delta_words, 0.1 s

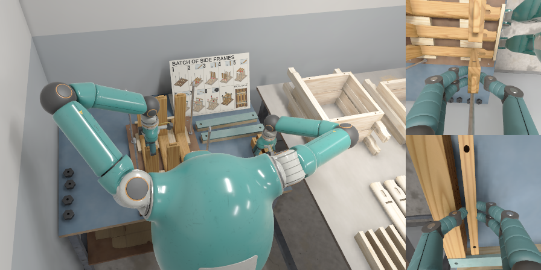R 362 1299 989, 0 100 0, -97 0 -22, 13, tips 0 -18 145, 12 12 147, -12 12 147. L -127 1075 831, -1 100 0, 25 0 -97, 13, tips 0 16 145, 12 -14 146, -12 -14 146. Base. Camera 1360, 5 76 65, 100 -7 0

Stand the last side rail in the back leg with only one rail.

R up 31 tipaway 0 close 13t500522490i500482492m500482492 L down 4 close 13t500478490i500516494m500518492 B500500500
